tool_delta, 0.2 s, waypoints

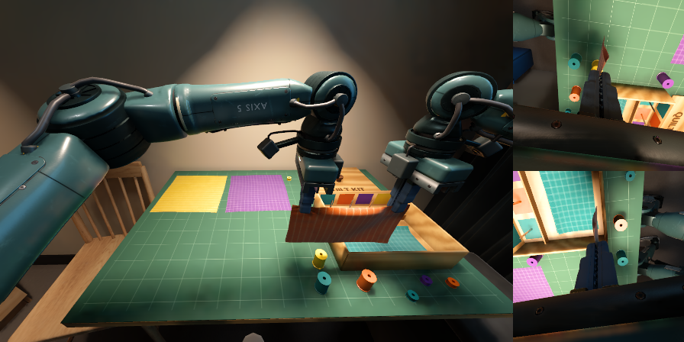R 291 243 268, 0 100 0, 14 0 -99, 2. L 100 243 265, 0 100 -1, 9 1 100, 2. Base. Head -1 31. Camera 1259, 0 52 86, 100 0 0

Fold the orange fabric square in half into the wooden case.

R499499500500500500498 L500500500500500500498 B503466501
